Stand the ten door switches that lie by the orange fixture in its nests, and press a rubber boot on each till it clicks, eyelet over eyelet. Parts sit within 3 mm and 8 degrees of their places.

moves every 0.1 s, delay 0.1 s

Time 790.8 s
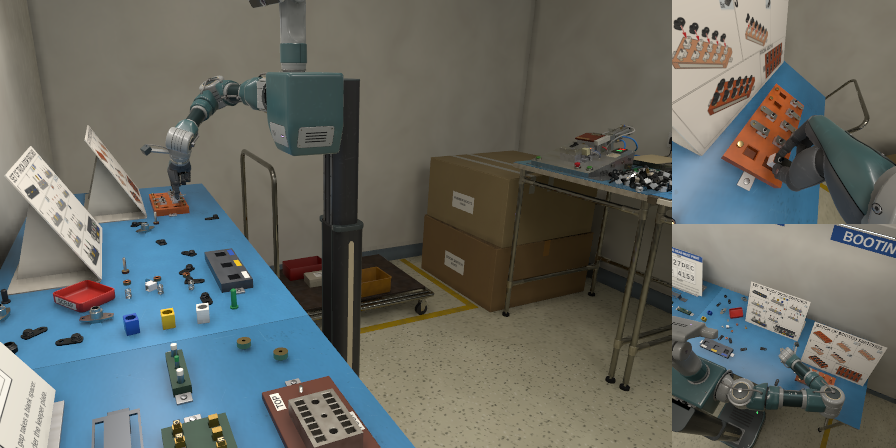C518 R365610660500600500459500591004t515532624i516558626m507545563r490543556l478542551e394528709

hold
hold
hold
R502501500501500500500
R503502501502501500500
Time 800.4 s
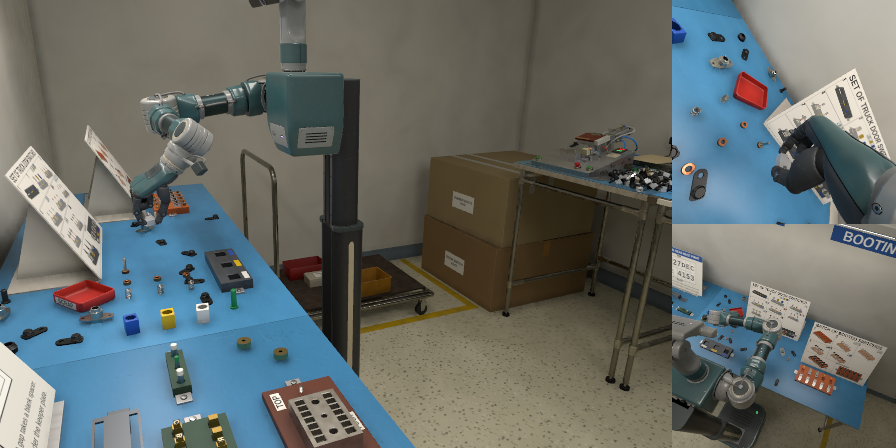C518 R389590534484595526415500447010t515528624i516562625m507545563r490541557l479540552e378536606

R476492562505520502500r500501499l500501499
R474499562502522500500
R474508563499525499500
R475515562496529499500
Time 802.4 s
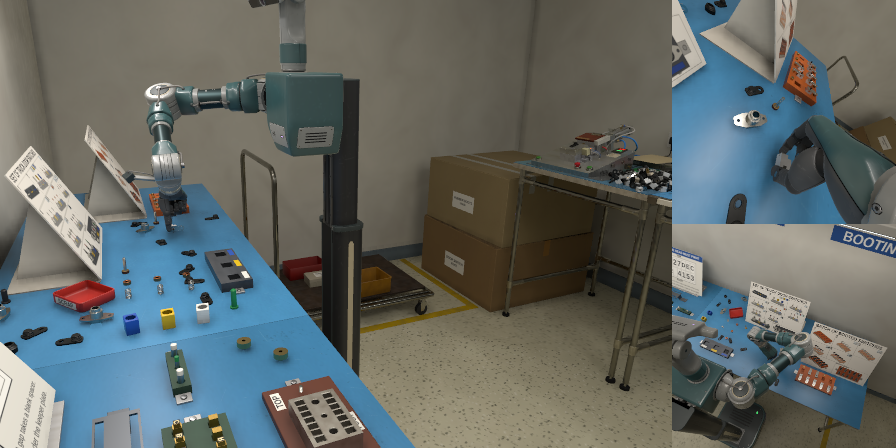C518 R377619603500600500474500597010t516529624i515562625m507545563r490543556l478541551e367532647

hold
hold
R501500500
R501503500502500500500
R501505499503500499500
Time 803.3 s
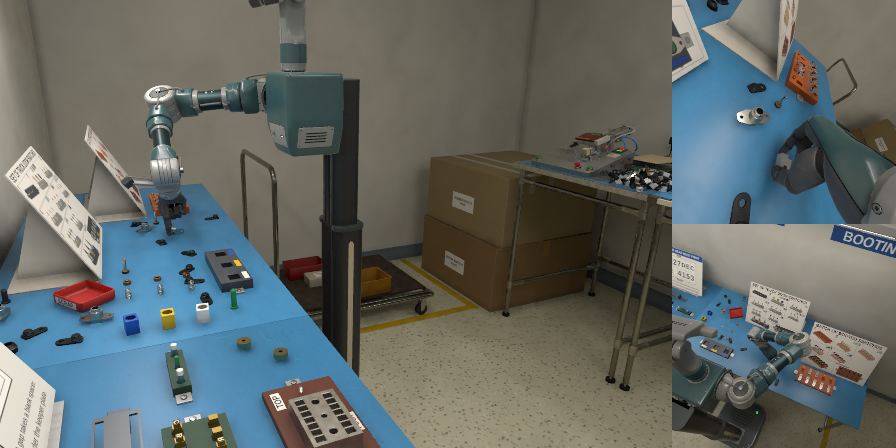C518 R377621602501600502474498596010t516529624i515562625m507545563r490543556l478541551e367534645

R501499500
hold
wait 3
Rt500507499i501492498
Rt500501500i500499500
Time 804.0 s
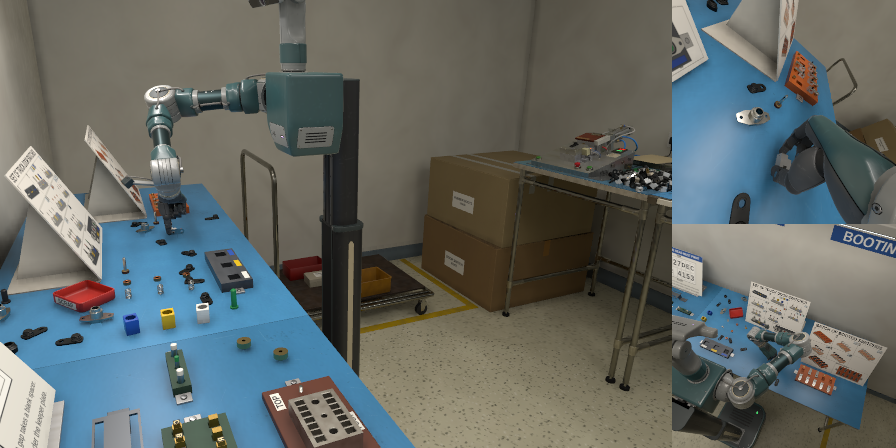C518 R377621602501600502474498596010t516529624i515562625m507545563r490543556l478541551e367533645

Rt500499500i500501500
Rt500499500i500502500
Rt500499500i500502500
Rt500498500i500502500
Rt500496500i500505500m500499503r500499502l500499501
Ri500505500m500498504r500497504l500499503
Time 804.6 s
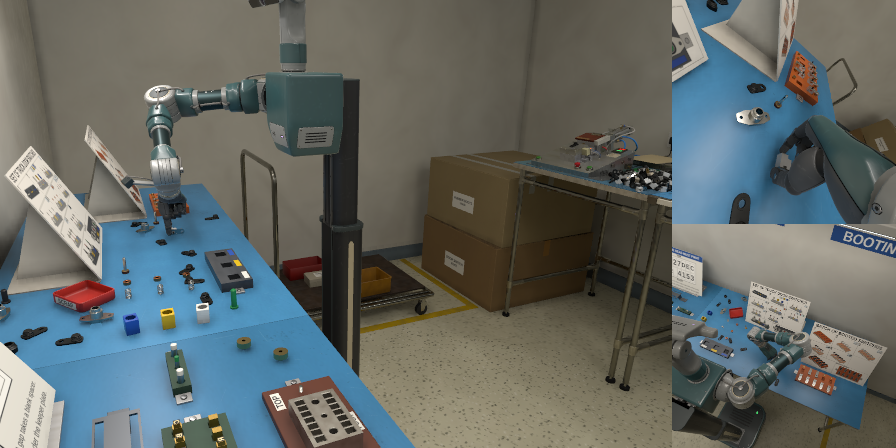C518 R377621602501600502474498596015t516525624i515565625m507545563r490543556l478541551e367533645

Ri500504500m499500506r500498506l501497504
Rt499500500i500502500m499500506r500500504l501499505
R502495500t499500500m500500506r500500503
R502485500499500500500m500500502r500500502l500500502
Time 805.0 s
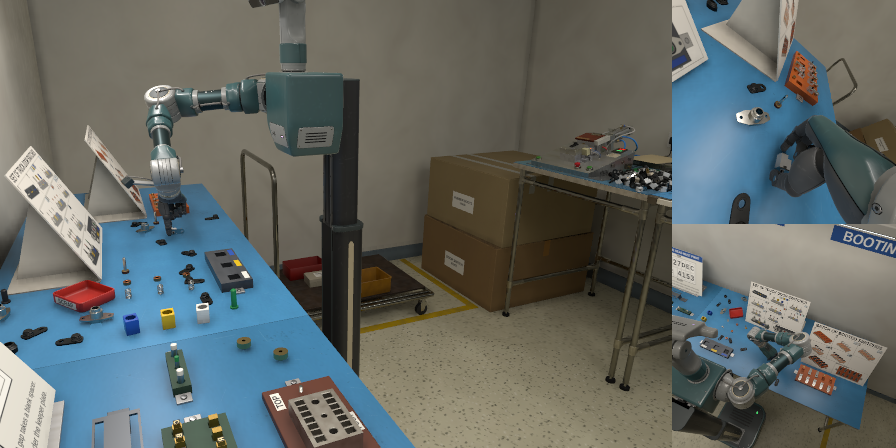C518 R377621602501600502474498596020t515523624i515571625m506544571r490541562l479539556e367533645

R501479500498504500500m500500502r500500502l500500502
R502485500498512502500m500500502r500500502
R503493500499521504500r500500502l500500502
R504497500500528505500
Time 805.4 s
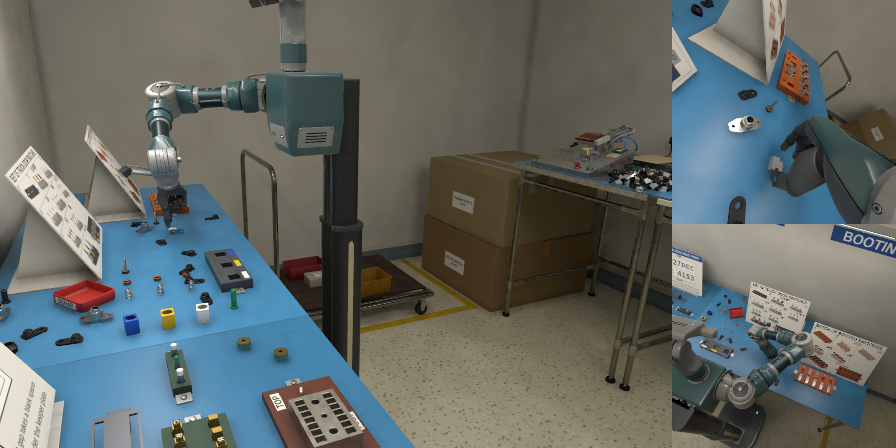C518 R377614603500600500485500599019t515523624i515571625m506543574r490541565l478539558e367530647

R504497500501532506500e500501499
R504497499501533506500e500494495
R504497499502533506500e499494498
R504498499502533506500e500500502
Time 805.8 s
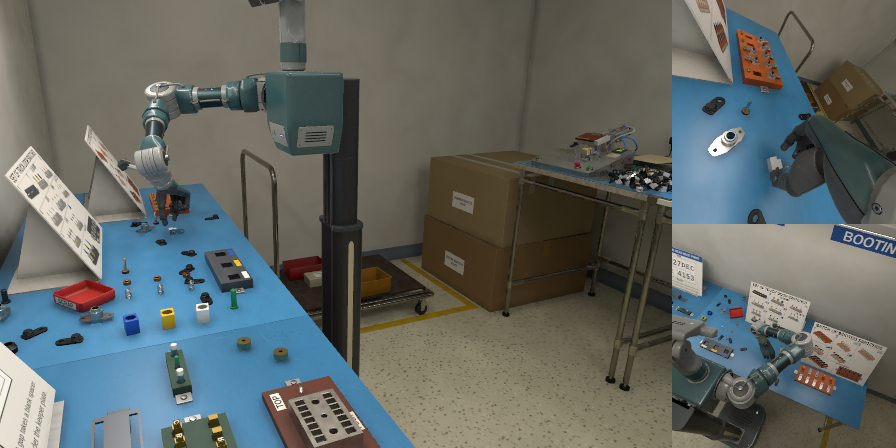C518 R378613603492600503530500595019t515523624i515571625m506543574r490541566l478539559e367531647

R504498499503533505500
R503496499503533505500
R503498499504532504500
R502498499504529504500
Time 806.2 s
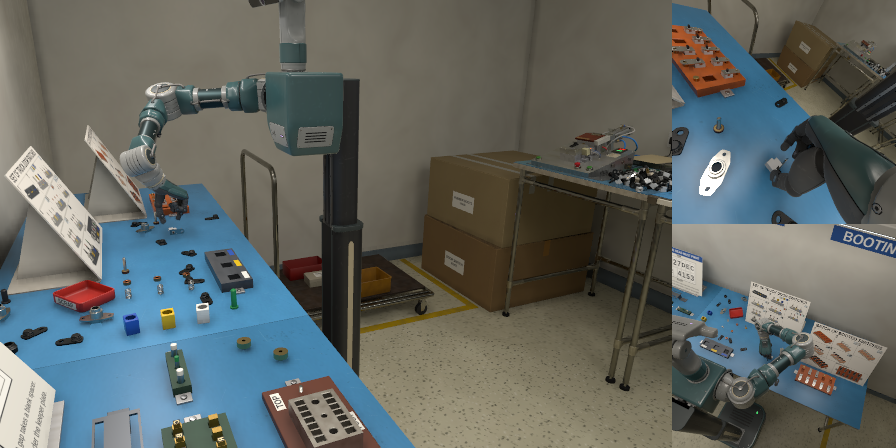C518 R378612603487598513571500570019t515523624i515571625m506543574r490541566l478539559e367531648

R502499499504524503500
R502499499503517502500
R502500499502511501500
R502504500
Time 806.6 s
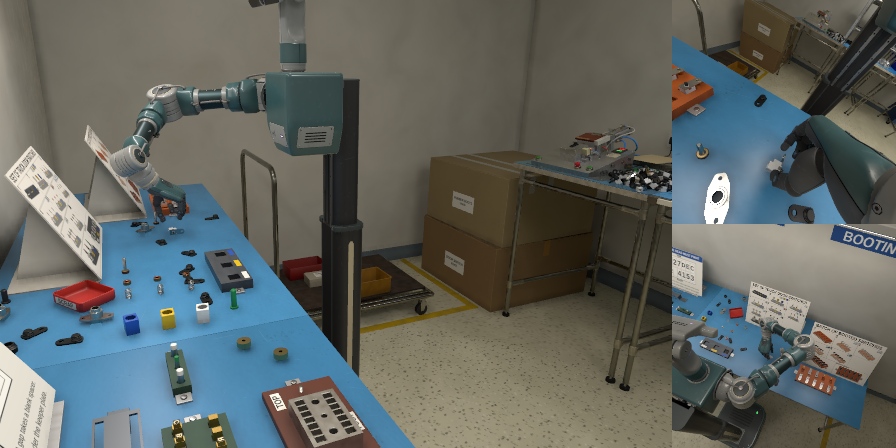C518 R379612603489597522589500545019t515523624i515571625m506543574r490541566l478539559e367533651

R502506500500502500500
R501504500
R501502499
hold
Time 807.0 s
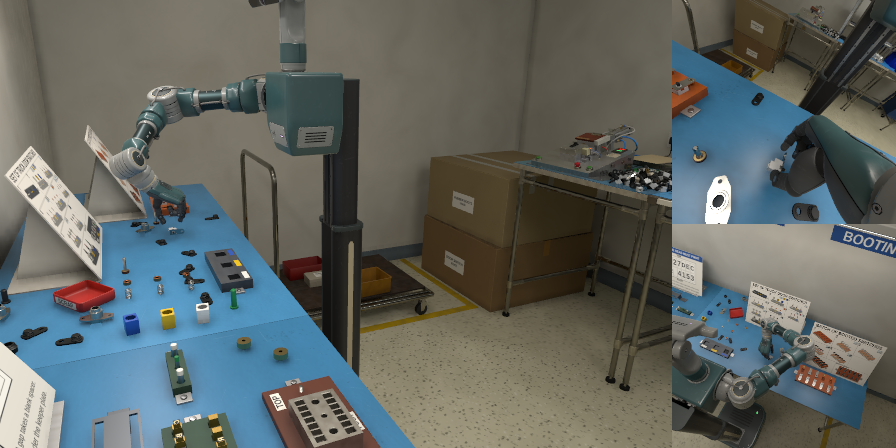C518 R379614603490597522591500542019t515523624i515571625m506543574r490541566l478539559e367534651

hold
hold
R501509500
R501517500499501500500
R501517499
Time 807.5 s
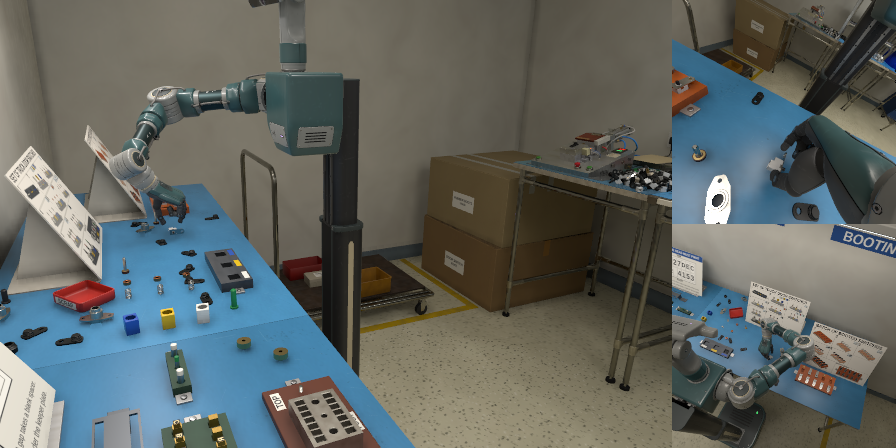C518 R379615603490597522591500542019t515523624i515571625m506543574r490541566l478539559e368535650

R501510499
hold
R502501500
hold
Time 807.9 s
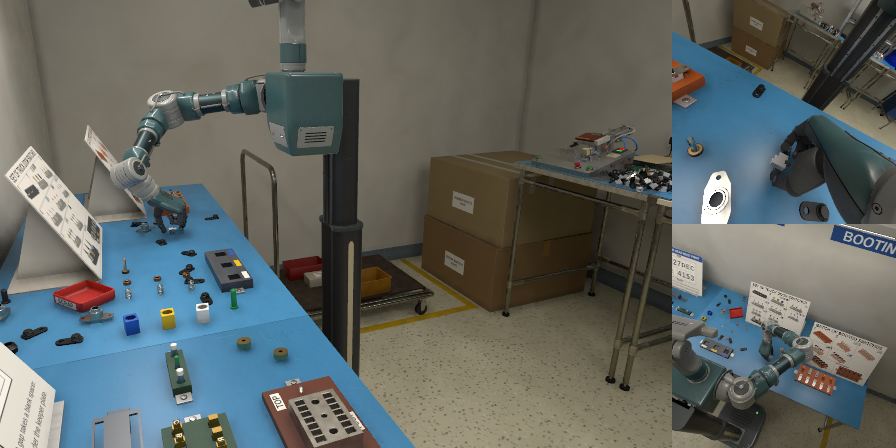C518 R379620603490597522591500541019t515523624i515571625m506543574r490541566l478539559e368538650

hold
Rt500502500i500498500
Rt500505500i500495500
hold
Rt500504500i500495500
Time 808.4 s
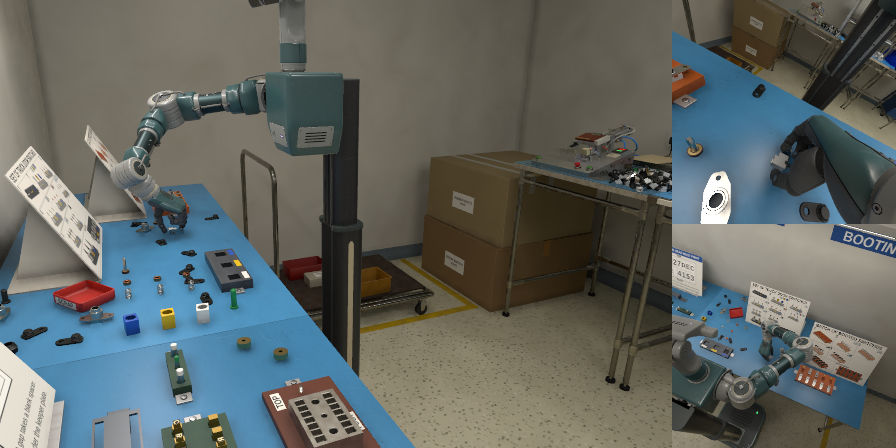C518 R379620603490597522591500541017t515525624i515569625m506543574r490541566l478539559e368538650

Rt500504500i500495500
Ri500495500
Rt500504500i500495500
Rt500502499i500497499
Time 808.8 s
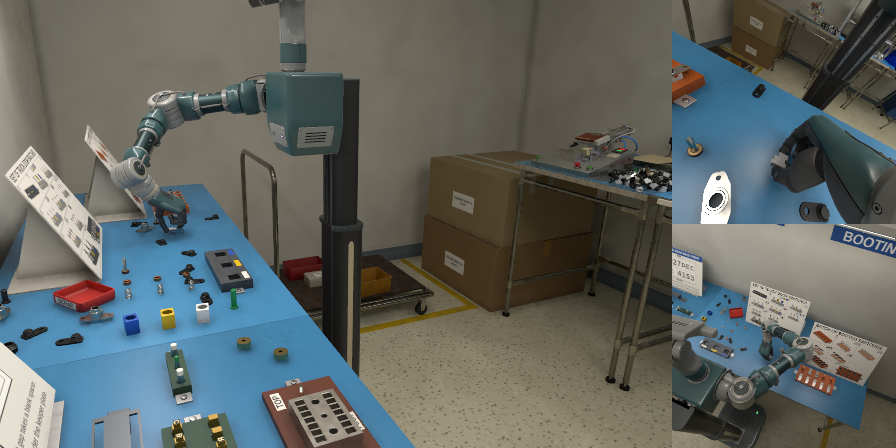C518 R379620603490597522591500541009t515529624i515563626m506543574r490541566l478539559e368538650

Rt500507498i501492497m500500498r500500499l501500499
Rt501512496i502487495m500500497r500500497l501500497
R501498499t501514496i502487496m500500497
R501487499501500501500m500500497r500500497l501500497
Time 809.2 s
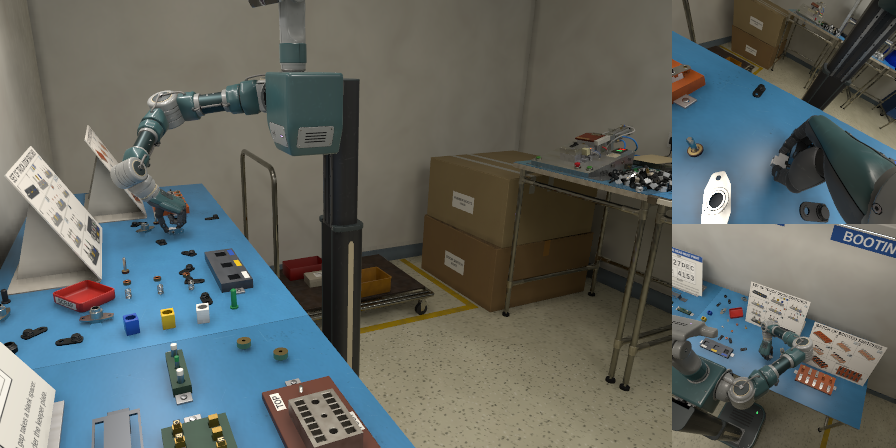C518 R379620603490597522591500541007t515530624i516561625m507544572r490541564l479539557e368538650

R502477499499501500500m500500497r500500497l501501498
R510481501491503497500m500500497l501501498
R518491503482506493500m500500497r500500497l500500498
R526497505474508490500
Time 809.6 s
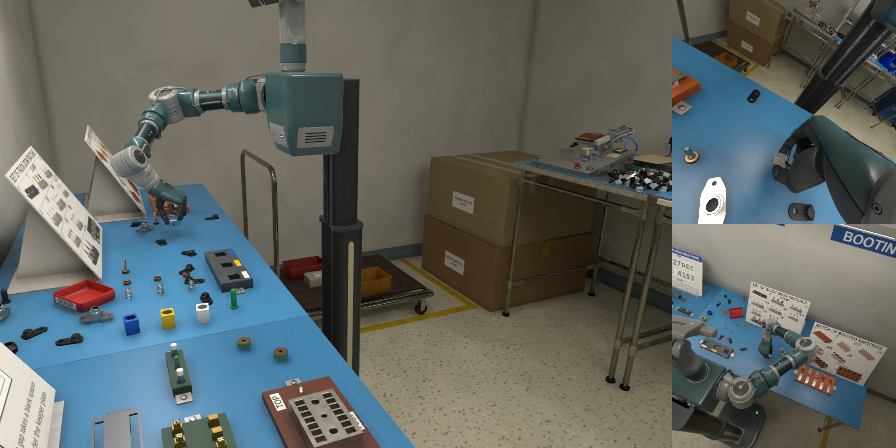C518 R381614602493599514592501539007t515530624i515561625m507544568r490541560l479540555e368534654

R530498505470509489500m500500497r500501497l500500498e517508563
R533496504467510490500e524509565
R534493503466510491500m500500497l500501498e531509566
R535491503465509492500r499501498e537508564
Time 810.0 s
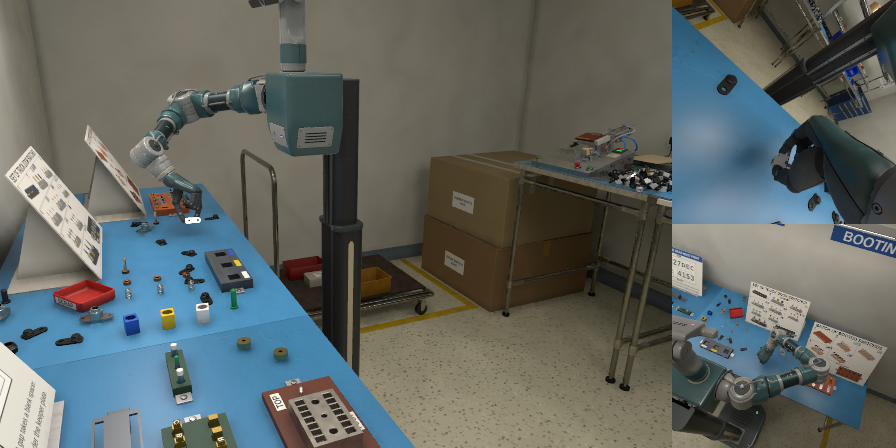C518 R394612603507595470597501525007t515530624i515561625m507544565r490541557l479540552e374537679

R536489502465510493500
R537487501466512495500m500501499r499501499l500501499
R537487500467514497500
R536489498468518499500
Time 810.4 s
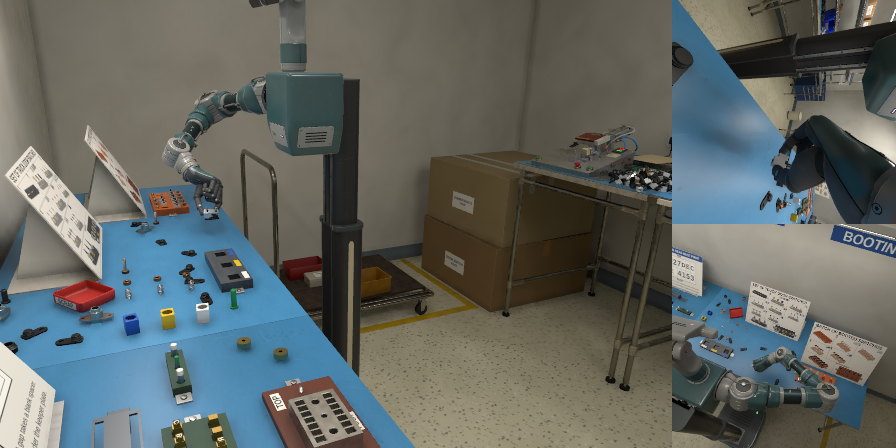C518 R408606603506569428600501509008t515530624i515561625m507545563r490542556l478541551e390540703

R532492496471521501500
R523499496479521502500
R514505495487519503500
R510509495490517503500
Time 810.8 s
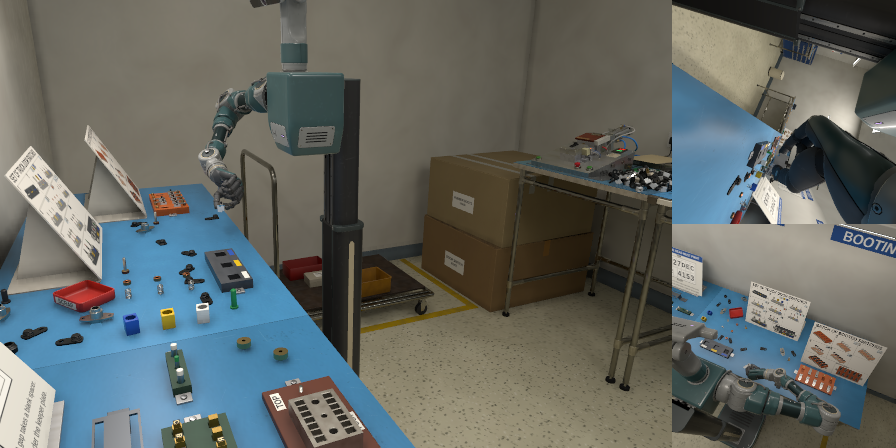C518 R419603601481539410598500479008t515530624i515561625m507545563r490542556l478541551e405539716

R509511495492516503500
R506516495493516503500
R503520494495517503500
R500523495496516502500e521531501
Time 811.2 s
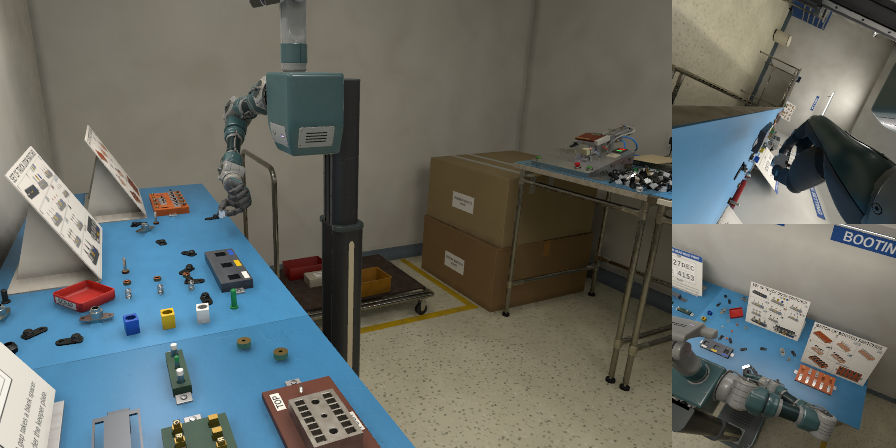C518 R420608599458528414590500457008t515530624i515561625m507545563r490542556l478541551e411546718

R499524496497513502500
R498522497498510502500
R500519498
R501514499
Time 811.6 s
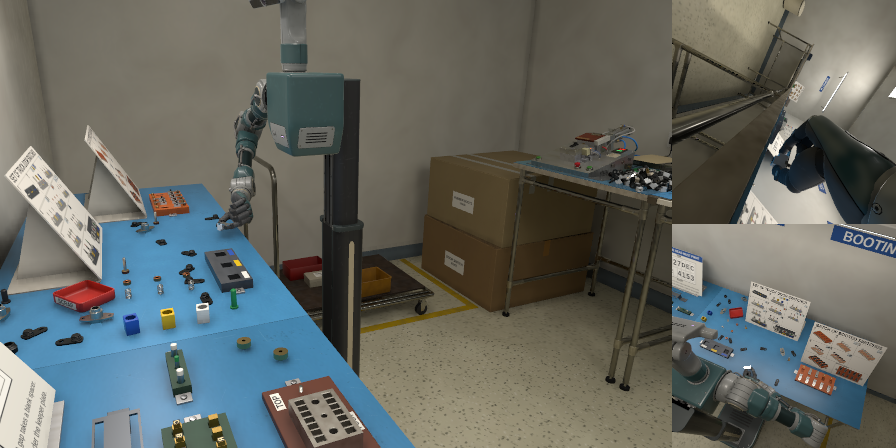C518 R419617598443524421581500442008t515530624i515561625m507545563r490542556l478541551e419558718

hold
hold
hold
hold
R501502500
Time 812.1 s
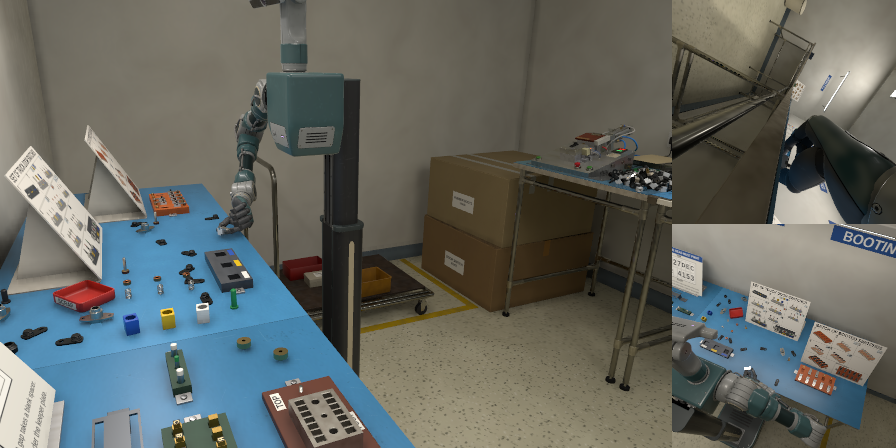C518 R419620598443524421581501441008t515530624i515561625m507545563r490542556l478541551e420561717

R501505500
R501506499
R501505499
R501503499
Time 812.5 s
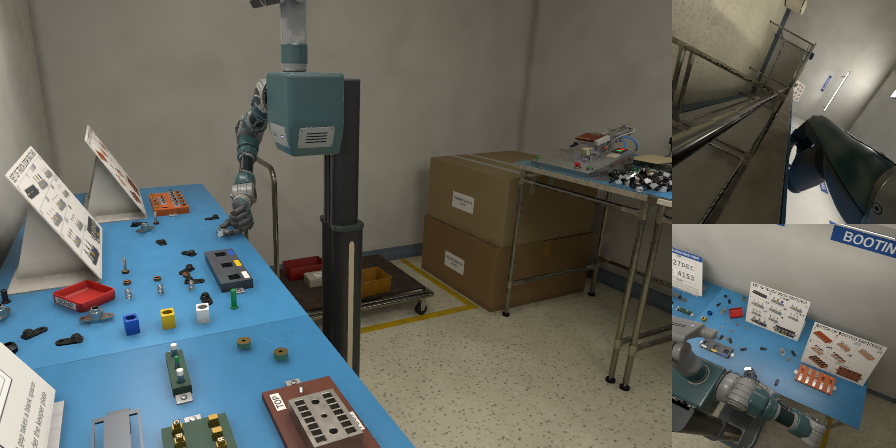C518 R419622598443524421581501441008t515530624i515561625m507545563r490542556l478541551e421562717

R501499499
Rt504513496r500501500
hold
hold
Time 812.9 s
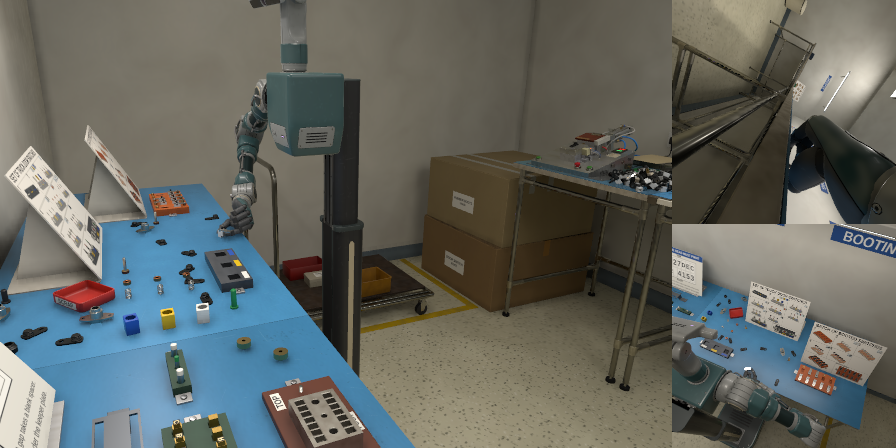C518 R419622598443524421581501441008t515530624i515561625m507545563r490543556l478541551e421562717

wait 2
Rt501509498i502491497
Rt500503499i500497499
Rt500499500i500501500
Rt500499500
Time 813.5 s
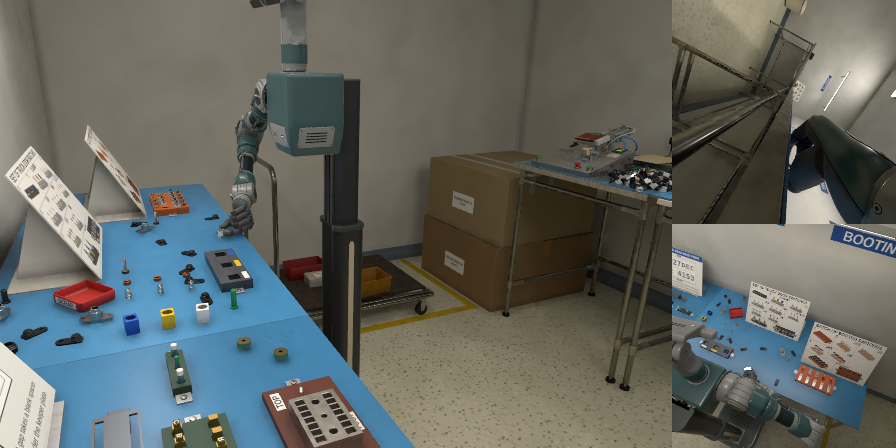C518 R419622598443524421581501441008t516530624i516562625m507545563r490543556l478541551e421562717

Rt500498500i500502500
Rt500498500i500502500
Rt501496500i500504500
Rt500498500i500504500m500499503r500498502l500499501
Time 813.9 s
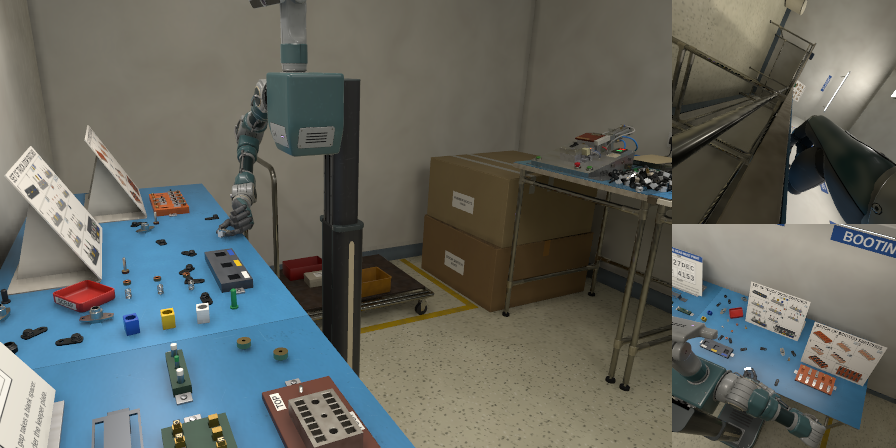C518 R419622598443524421581501441012t515528624i515564625m507545563r490543556l478541551e421562717

Rm500499507r500497504l500499503
Rt499499500m500498507r500498507l501498507
R502500501m499500506
R507498508499500500500m499500504r500499503l500500503
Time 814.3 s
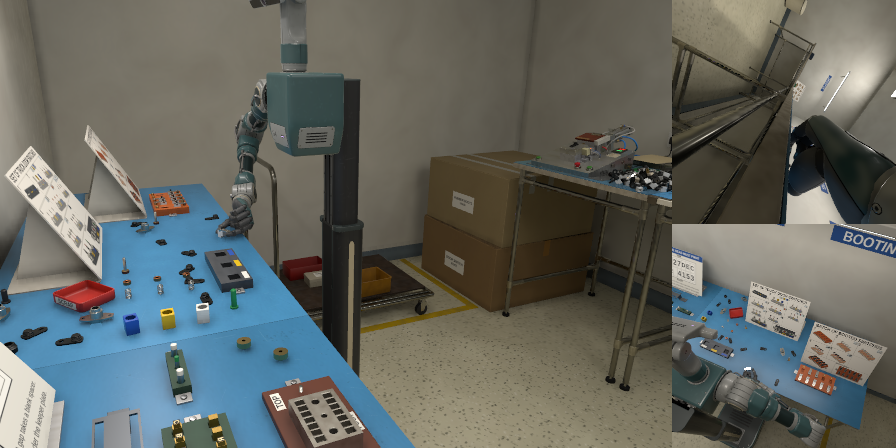C518 R419622598443524421581501441015t515526624i515568625m507543569r490540560l478540554e421562717

R512493515501500498500r500500502l500500502
R511481514508500493500m500500502r500500502
R508472508514499490500
R507478502510494493500r500500502l501500501
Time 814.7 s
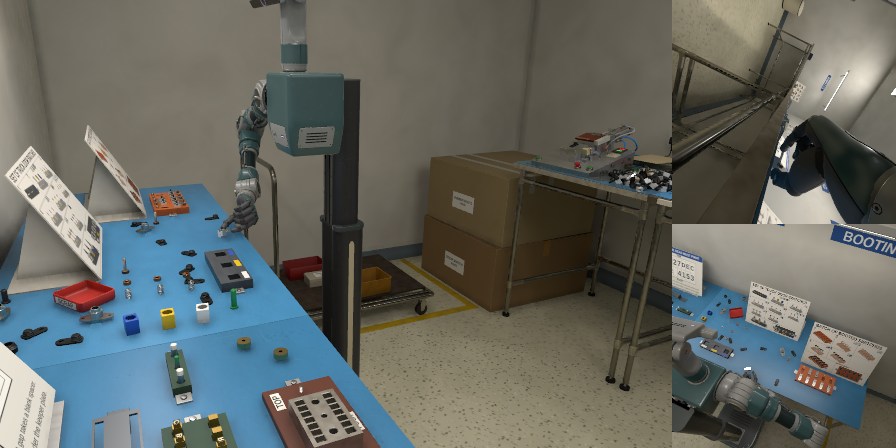C518 R422618603444530423581499441016t515525624i515569625m506543573r490540564l478539558e421555720

R507491500503490498500r500500501
R506498500499488501500
R506498500499486501500
R504496499499484500500
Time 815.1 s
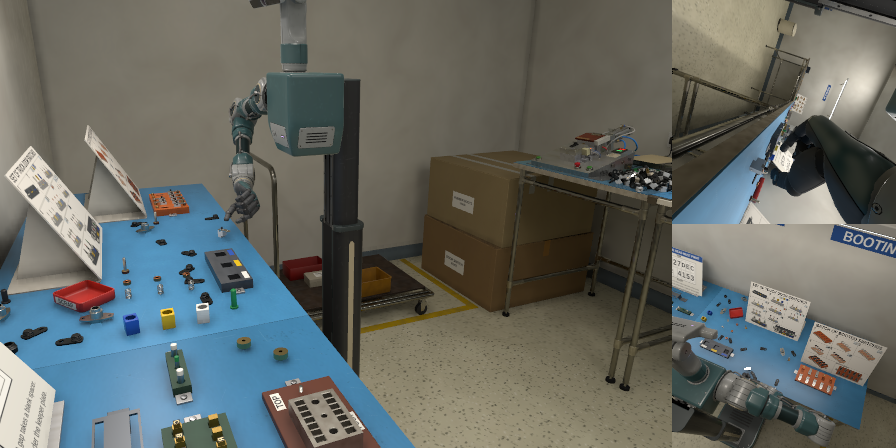C518 R425613604455539419587500451016t515525624i515569625m506543574r490540566l479539559e414546720

R502494498500483500500e486491494
R501494498501482500500e490494496
R499494498502481500500
R493490496504476499500
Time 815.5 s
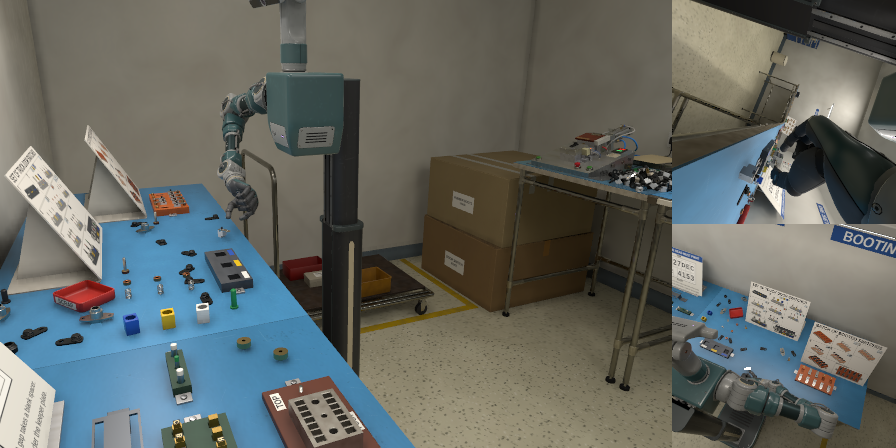C518 R427611603476538411596500474016t515525624i515569625m506543574r490540566l479539559e408543717

R486485493508471499500
R478483492513468501500
R473481490517468503500
R472481488521470506500
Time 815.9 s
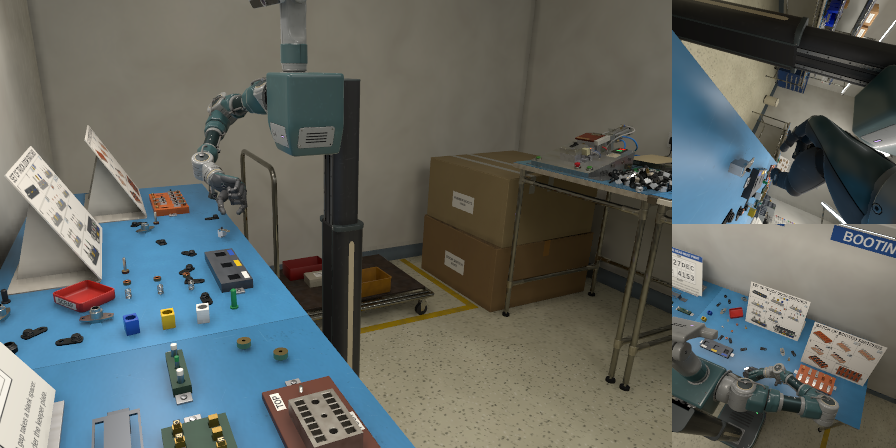C518 R422606601511548413599500513016t515525624i515569625m506543574r490540566l479539559e397542709

R473483487525473509500e452489443
R478487487526476513500e455481437
R484491488527478516500e462481435
R494498489527480518500e469481432
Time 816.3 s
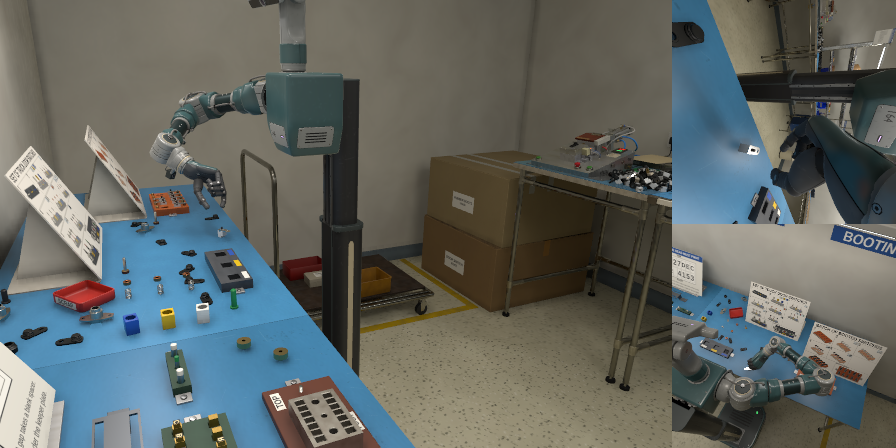C518 R411600598533575443586501551016t515525624i515569625m506543574r490540566l479539559e378538687

R503505490526482521500
R512512493523484521500
R519517495519486520500
R522518497514489516500
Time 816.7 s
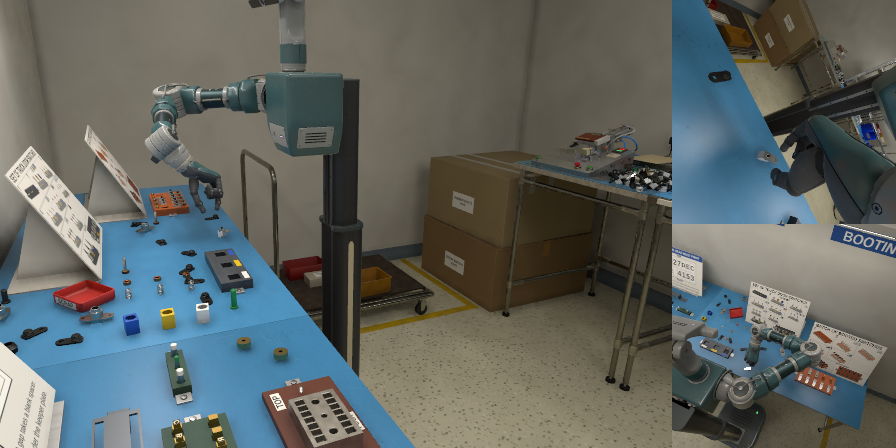C518 R410603596518597483569500572016t515525624i515569625m506543574r490540566l479539559e368531657

R521515499510491512500
R514512500505495507500
R507510500502498502500
R503507500
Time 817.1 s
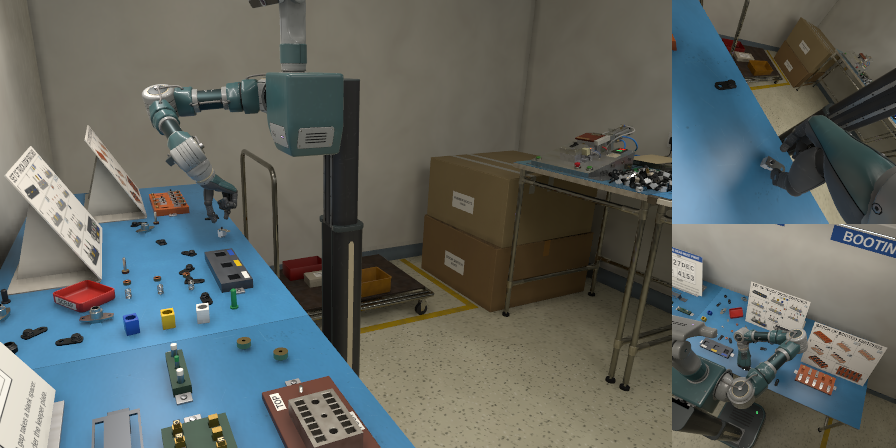C518 R417610596500600499559501581016t515525624i515569625m506543574r490540566l479539559e368532638

R501504500
R501501499
hold
hold
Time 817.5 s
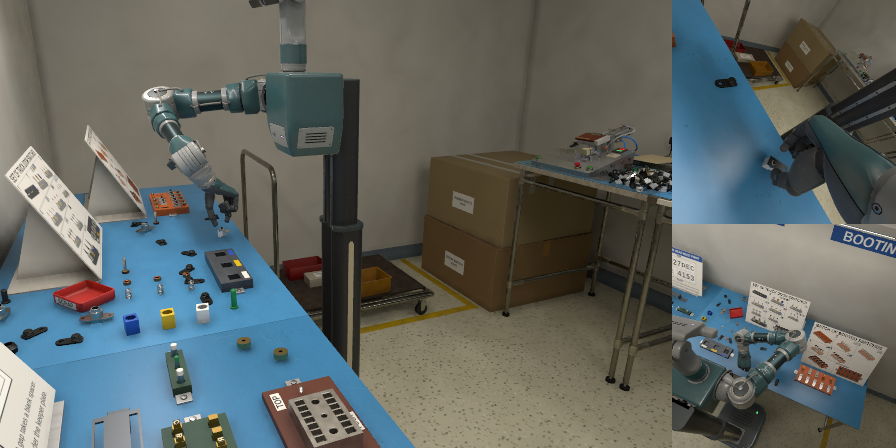C518 R417612596501600500559500581016t515525624i515569625m506543574r490540566l479539559e368534638

hold
R502509499500500501500
R503517498
R503516499
R501510499
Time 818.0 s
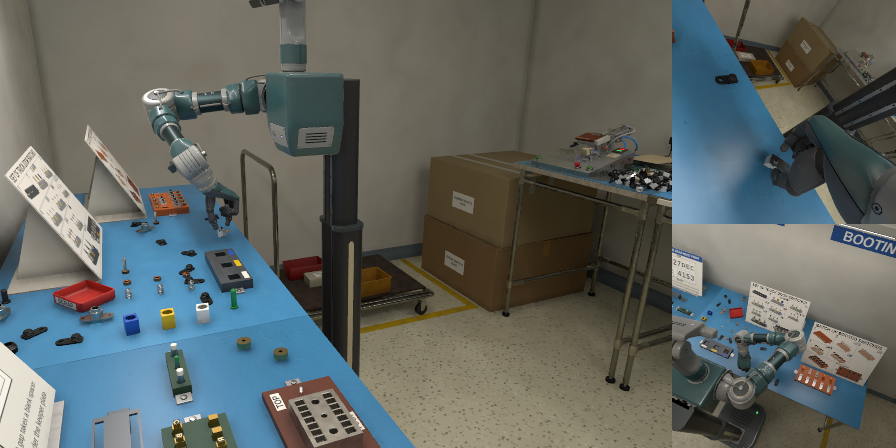C518 R418615596500600500559500581016t515525624i515569625m506543574r490540566l479539559e368536637

R501505500
hold
hold
hold
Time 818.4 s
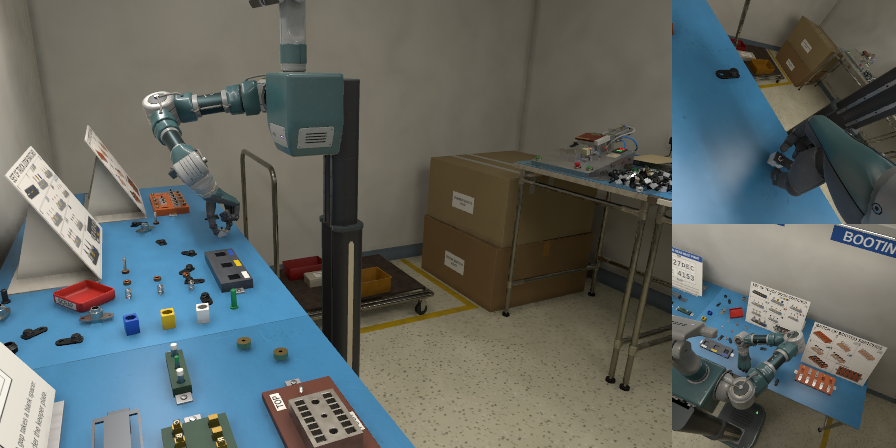C518 R418618596500600500559500581016t515525624i515569625m506543574r490540566l479539559e368538636

Rt500504500i500495500
hold
Ri500495500
Rt500503501i500495500
Rt500503500i500495500
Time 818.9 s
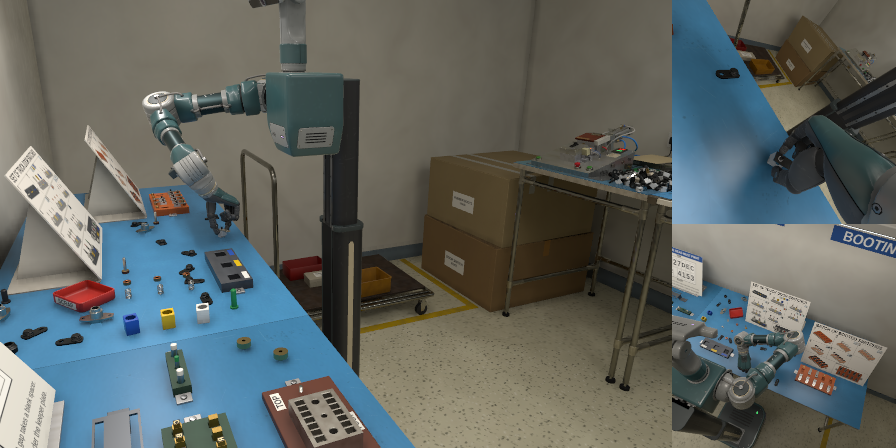C518 R418618596500600500559500581010t515529624i516563626m506543574r490540566l479539559e368538636

Rt500504500i500494500
Rt500505500i501494500
Rt500502500i500497499
Rt500507498i501493497m500500499r500500499l500500499
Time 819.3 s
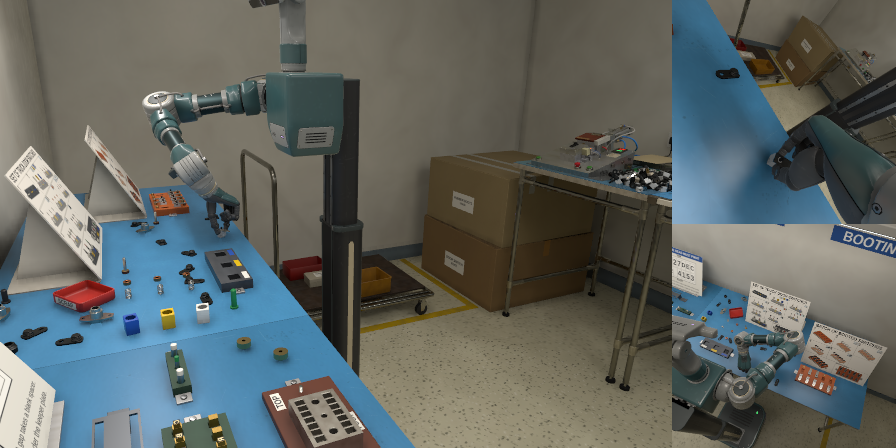C518 R418618596500600500559500581005t515531625i516559626m506543574r490540566l479539559e368538636

Rt501512496i502488495m500500497r500500497l500500497
R501493499t501515495i502487495
R502481499501499500500i502486495m500500497r500500497l501500497
R496473505501504500500m500500497r500500497
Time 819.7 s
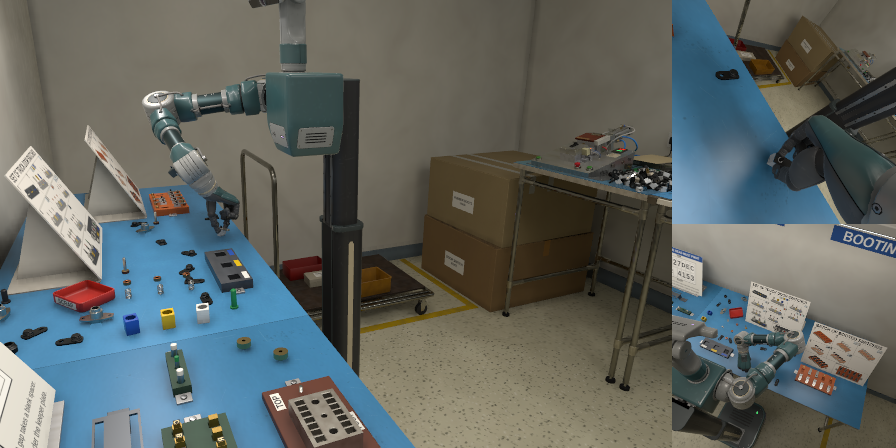C518 R417616596500600500559500581004t515532624i516558625m506543571r490540563l479539557e368537637

R486473514500514500500m500500497l501501498
R476475525500525500500t502514496m500500497r500500497l500501498
R469478532500533500500
R465481535500536500500m500500497r500501497l500500498
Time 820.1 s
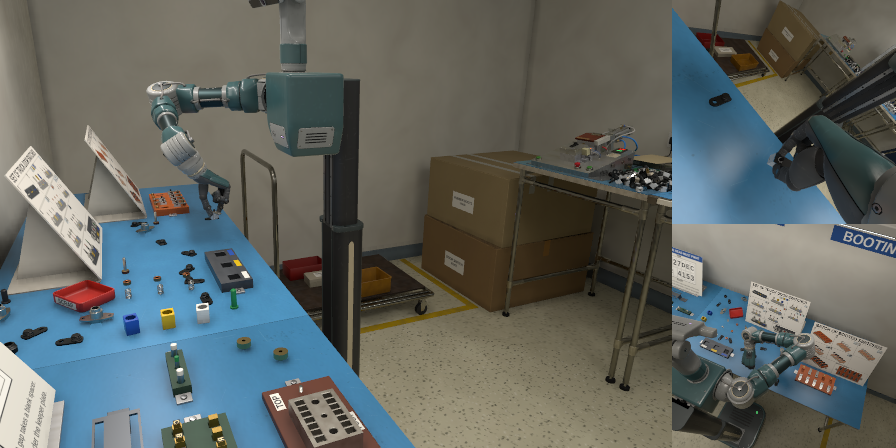C518 R410605603500600500577500564004t515532624i516558625m506544568r490540560l479540554e367530651

R464484536500537500500e520487577
R464487535500537500500m500500497r500501498l500501498
R463491535500537501500
R464495536501537501500
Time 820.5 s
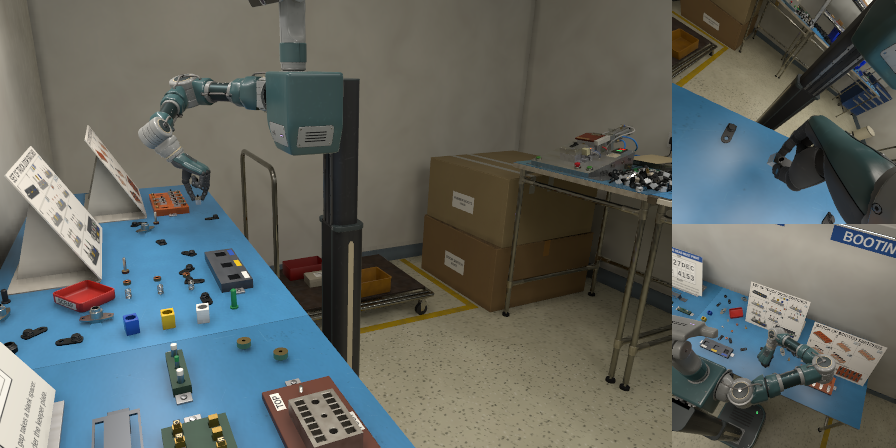C518 R394599618500600500599500516004t515532624i516558625m506544565r490541557l478541552e375525683

R464497536500537500500m500501498r500501499l500501499
R463500536500537500500
R463503536500537500500
R464506536500537501500r499502499
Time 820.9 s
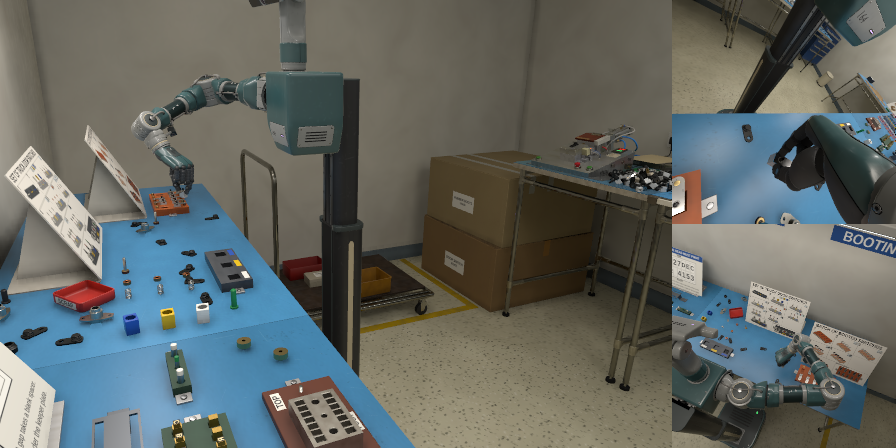C518 R378598634500600500592500462004t515532624i516558625m506545563r490542556l478542551e390525704

R464509536500537501500
R466512534500535500500
R470514530500531500500
R476514523501525501500
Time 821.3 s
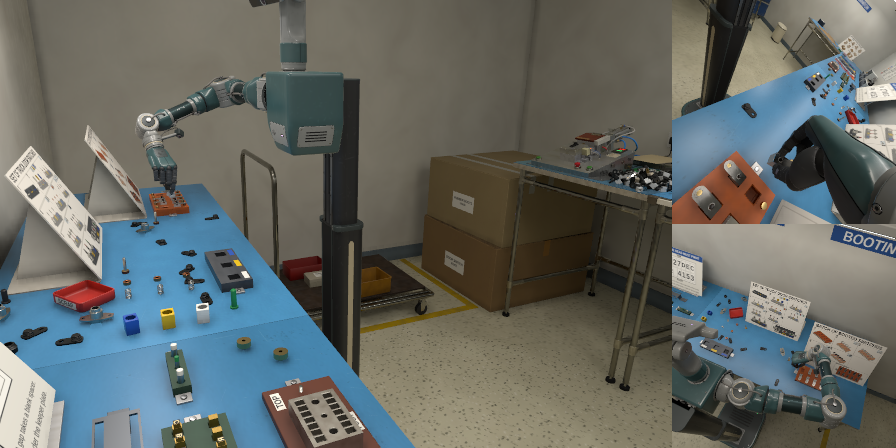C518 R363603649501600500561499421004t515532624i516558625m506545562r490543556l478542551e401527715

R483514517501518501500
R490513510500510501500
R497511504500504501500
R501508499
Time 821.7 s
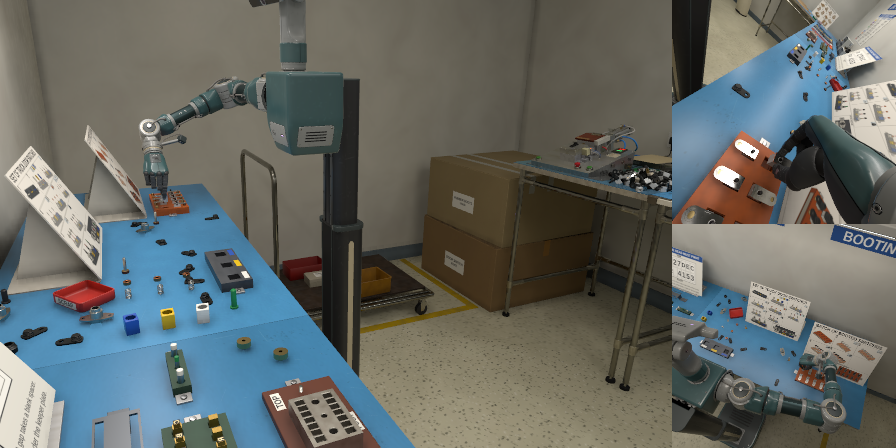C518 R356609655500600500541500409004t515532624i516558625m506545562r490543556l478542551e404528717

R502504498
R502501499
hold
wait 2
R501500499
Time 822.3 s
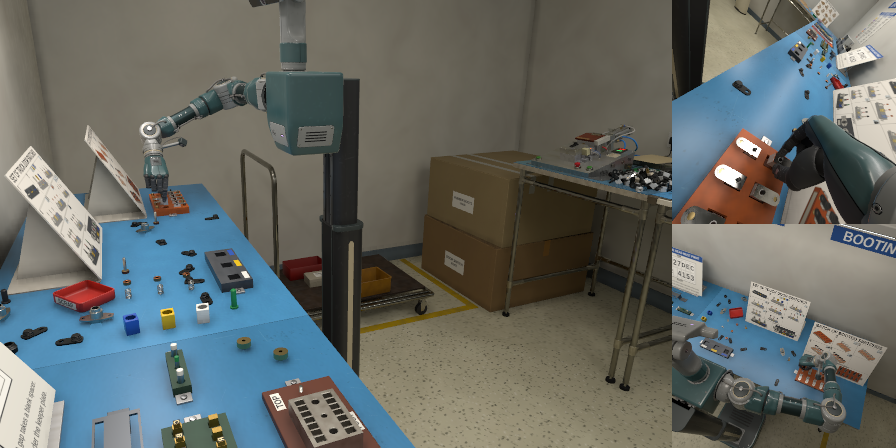C518 R356611655499600500541500409004t515532624i516558625m506545562r490543556l478542551e404528717

R501502499500501500500
R501504499501502500500
R501505499501503500500
R501505499
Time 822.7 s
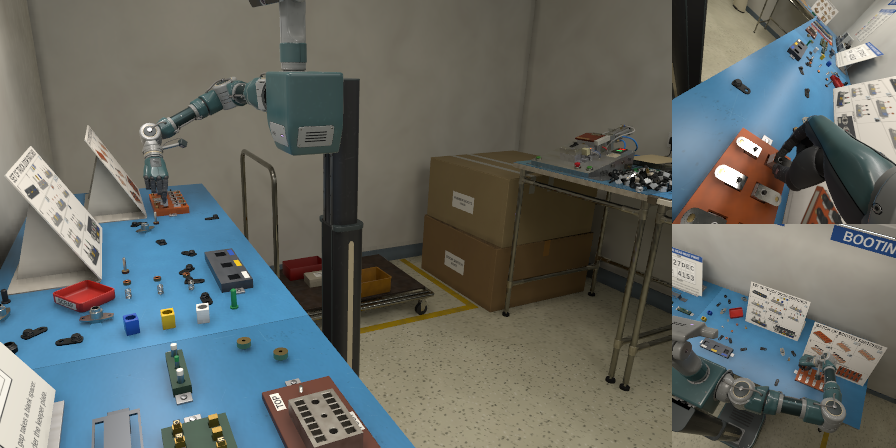C518 R356612655500600501540501408004t515532624i516558625m506545562r490543556l478542551e404528716

R501504499
R502503499
R503502500
R503503500
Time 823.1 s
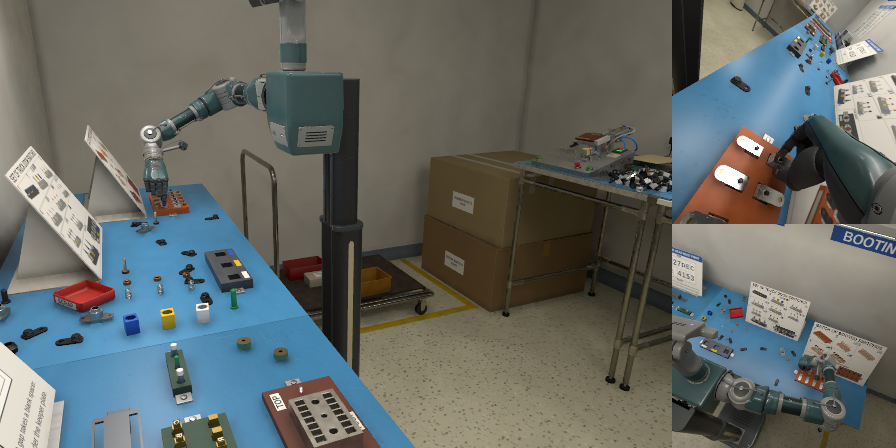C518 R356614655500600501539501408004t515532624i516558625m506545562r490543556l478542551e403528716

R502504500
R501504499
hold
R501500499
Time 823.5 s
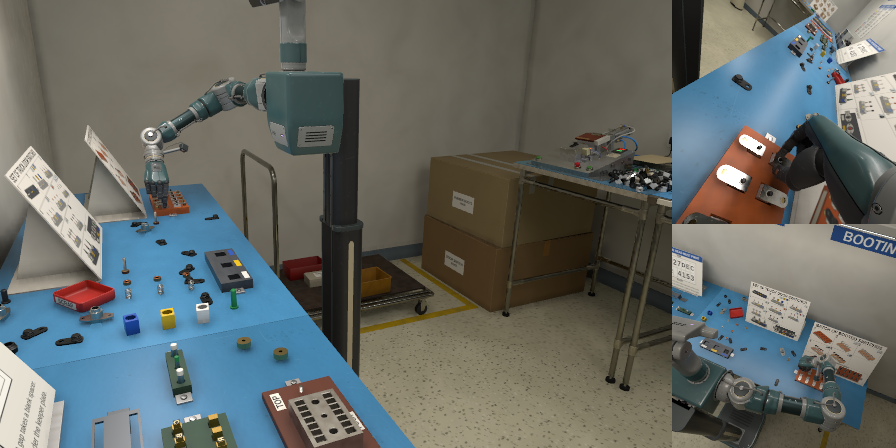C518 R356616655500600501538501408004t515532624i516558625m506545562r490543556l478542551e403529716

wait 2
Rt501509498i501492498
Rt500502500i500499500
Rt500499500i500501500
Rt500499500i500502500
Rt501499500i500502500
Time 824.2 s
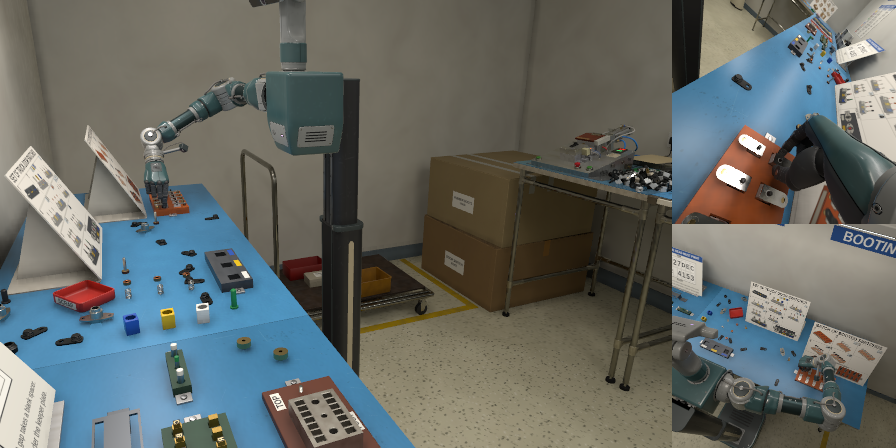C518 R356616655500600501538501408007t515530625i516559626m506545562r490543556l478542551e403529716

Rt500498500i499503500
Rt500493500i499510500m500499503r500498502l500499502
Ri499512500m500499504r500499504l500499503
Rt500497500i499511500m500499508r500498507l501498506
